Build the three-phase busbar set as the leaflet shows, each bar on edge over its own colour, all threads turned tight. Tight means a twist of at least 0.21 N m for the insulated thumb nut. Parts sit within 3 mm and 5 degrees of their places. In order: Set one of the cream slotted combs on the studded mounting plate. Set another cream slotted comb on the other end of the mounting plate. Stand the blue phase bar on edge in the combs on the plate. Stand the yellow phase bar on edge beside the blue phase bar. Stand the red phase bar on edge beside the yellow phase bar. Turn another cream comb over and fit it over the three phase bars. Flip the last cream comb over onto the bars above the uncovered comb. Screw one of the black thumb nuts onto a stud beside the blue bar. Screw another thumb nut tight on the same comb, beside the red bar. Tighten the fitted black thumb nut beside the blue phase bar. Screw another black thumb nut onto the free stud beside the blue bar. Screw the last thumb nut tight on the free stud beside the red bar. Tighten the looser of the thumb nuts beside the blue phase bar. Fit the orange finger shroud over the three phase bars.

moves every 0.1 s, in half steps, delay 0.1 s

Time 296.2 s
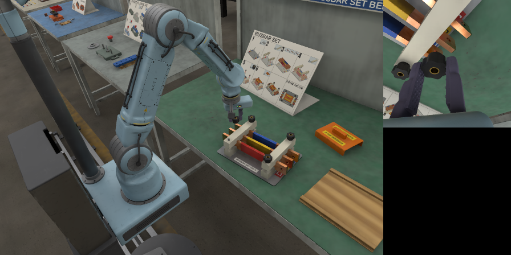C539 R517673460500600500404501472029e474560429

R482504453500414500500
R482504453500414500500
R483504457500420500500
R482506461500426500500
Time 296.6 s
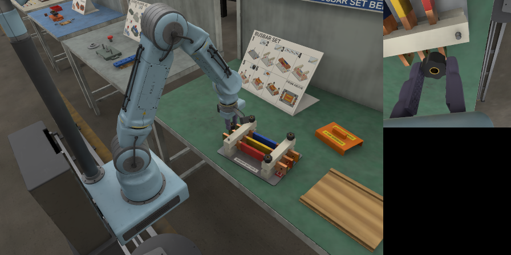C539 R513674450501600500441500420029e474558419

R488514473500450500500
R494522482498470502500
R499516494498486502500
R500506498500496500500
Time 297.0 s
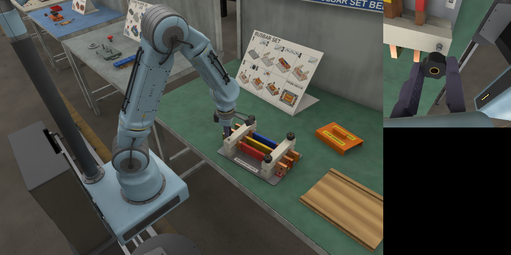C539 R511677445500600499470499405029e476559417

R500500500
hold
hold
hold
R500508500
